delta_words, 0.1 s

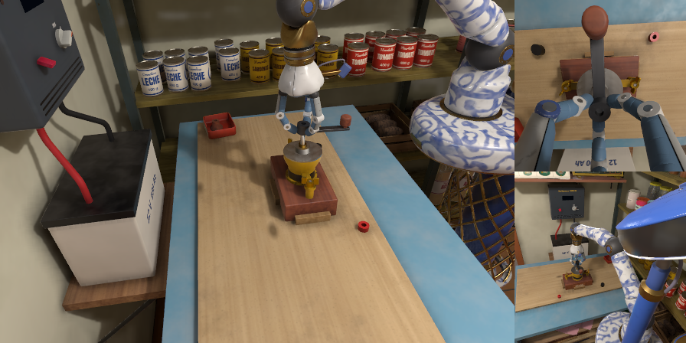R 84 391 682, 8 100 1, -42 4 -91, 22, tips 0 -19 146, 15 9 146, -18 7 146. Base. Camera 593, -3 60 80, 100 5 0

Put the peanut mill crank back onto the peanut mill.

R down 7 tipaway 0 close 15t500517492i481488488m519489490 B500500500
